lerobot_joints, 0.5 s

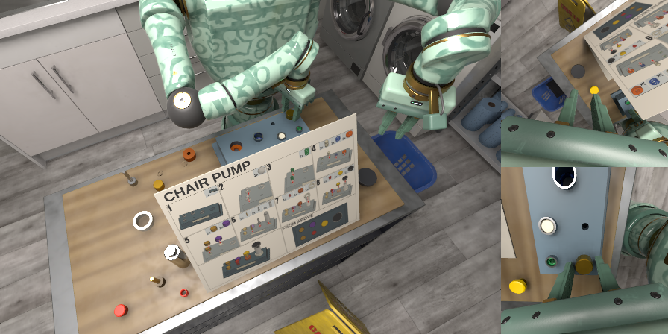R joints 80 2 -85 113 119 -125 -145, 307 55 82, 0 0 -100, -89 -45 0, 36. L joints 106 32 -79 82 145 -134 67, 540 185 256, 0 -1 -100, -55 -84 1, 24. Torso joints 317. Base. Camera 817 -162 729, -48 8 -87, 22 98 -3
{"right_j1.pos": 80.4, "right_j2.pos": 2.2, "right_j3.pos": -85.0, "right_j4.pos": 112.6, "right_j5.pos": 119.1, "right_j6.pos": -125.1, "right_j7.pos": -144.5, "right_grip.pos": 33, "left_j1.pos": 106.3, "left_j2.pos": 32.3, "left_j3.pos": -79.4, "left_j4.pos": 82.1, "left_j5.pos": 145.0, "left_j6.pos": -133.8, "left_j7.pos": 67.5, "left_grip.pos": 21, "t1.pos": 317.5, "forward.pos": 0.0, "left.pos": 0.0, "turn_left.pos": 0.0}

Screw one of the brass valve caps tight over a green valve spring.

{"right_j1.pos": 80.0, "right_j2.pos": 2.3, "right_j3.pos": -84.7, "right_j4.pos": 112.8, "right_j5.pos": 119.1, "right_j6.pos": -125.6, "right_j7.pos": -148.1, "right_grip.pos": 19, "left_j1.pos": 106.3, "left_j2.pos": 32.3, "left_j3.pos": -79.4, "left_j4.pos": 82.2, "left_j5.pos": 145.0, "left_j6.pos": -133.8, "left_j7.pos": 67.5, "left_grip.pos": 21, "t1.pos": 317.4, "forward.pos": -0.1, "left.pos": -0.1, "turn_left.pos": 0.0}
